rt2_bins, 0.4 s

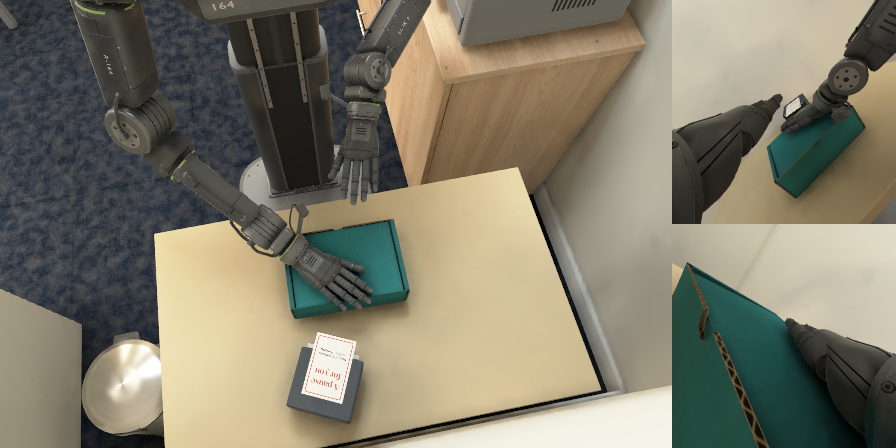R 447 53 29, 27 40 -88, 68 57 47, 25, tips 47 87 63, 23 120 82, 4 129 86, -14 121 82, -34 102 74. L 276 102 153, 36 -15 -92, -90 22 -38, 25, tips 47 -87 62, 22 -121 81, 4 -129 85, -14 -122 81, -34 -103 72. Base. Camera 753 21 1051, -39 4 -92, 17 98 -3

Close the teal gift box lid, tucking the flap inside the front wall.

0 119 101 145 114 133 126 177 128 128 128 128 128 128 128 128 128 128 128 128 128 129 126 129 128 128 128 128 128 175 128 128 128 128 128 128 128 128 128 128 128 128 128 128 128 128 128 128
